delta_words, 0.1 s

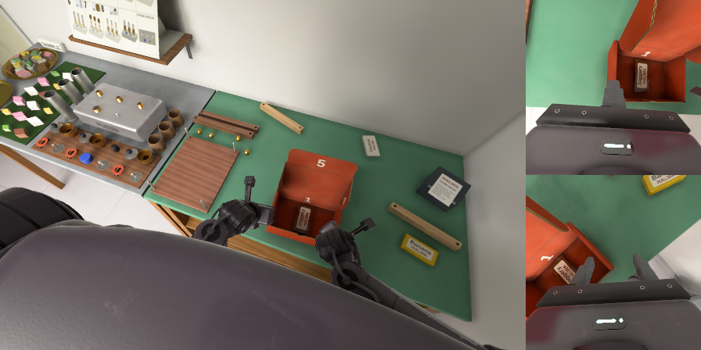R 246 722 196, 41 87 28, 55 1 -83, 72. L 8 710 294, 35 83 45, 92 -22 -32, 0. Base. Camera 840, 0 86 51, 100 0 0

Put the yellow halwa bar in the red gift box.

R right 61 down 2 near 2 cw 15 L right 0 open 1 B500500500
